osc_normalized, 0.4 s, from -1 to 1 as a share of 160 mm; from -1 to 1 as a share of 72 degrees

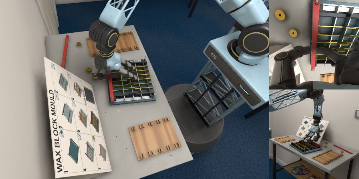R 634 -225 856, -7 3 -100, -95 31 7, 17, tips 0 -21 158, 30 123 158, 0 19 160, -30 124 158. Camera 836 243 1610, -32 -40 -86, -88 46 11

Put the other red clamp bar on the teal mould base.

[0.115, -0.213, 0.182, -0.001, -0.010, -0.013, 0.80, 0.000, 0.000, 0.000, 0.000, 0.006, -0.002, 0.000, 0.000, 0.000, 0.000, 0.000, 0.000]
